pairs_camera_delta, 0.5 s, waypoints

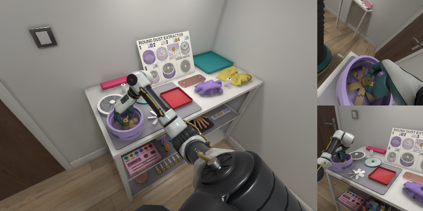R -158 70 726, -4 71 70, -88 30 -36, 17, tips 14 31 124, 24 63 125, 5 62 125, -10 42 56, -22 41 51. Base. Head -47 42. Camera 1425, 4 -72 -69

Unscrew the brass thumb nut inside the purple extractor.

position x=+0 y=+1 z=+0 rotation rx=-1.8 ry=+30.4 rz=+29.0 grip=+10 thumb thumb_x=+0 thumb_y=-5 thumb_z=+0 index index_x=+0 index_y=+4 index_z=+0 middle middle_x=+0 middle_y=+5 middle_z=+0 ring ring_x=-1 ring_y=+0 ring_z=+1 little little_x=+1 little_y=+0 little_z=+0 | base forward=+0 left=+0 turn_left=+0.0 | head pan=+0.2 tilt=+0.0
